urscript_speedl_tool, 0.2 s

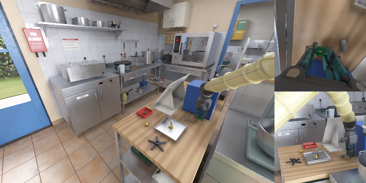R 460 501 647, 7 99 8, -73 0 68, 29. Base. Camera 552, 0 42 91, 100 0 0

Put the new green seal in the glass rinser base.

speedl(in_tool([0.122, 0.043, -0.173, -0.04, 0.00, -0.21]), a=5)
rq_move(201)
set_base([0.000, 0.000, 0.00])
